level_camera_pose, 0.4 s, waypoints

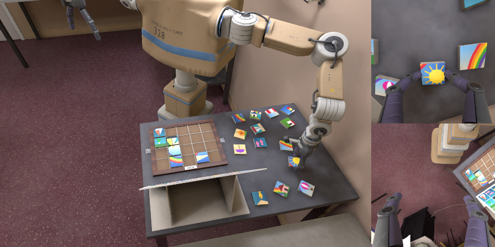R -383 426 837, 0 100 0, 82 0 -57, 126, tips 0 -74 146, 0 74 147. L 449 839 523, 0 100 1, 24 -1 97, 45, tips 0 31 146, 0 -31 146. Base. Camera 860, -1 75 66, 100 1 0
R404606459500600500582500443126t500500500i500500500 L612710381500600501524499597045t500500500i500500500 B500500500

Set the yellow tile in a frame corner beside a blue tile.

L602702380500600501543499591031t500488497i500518495
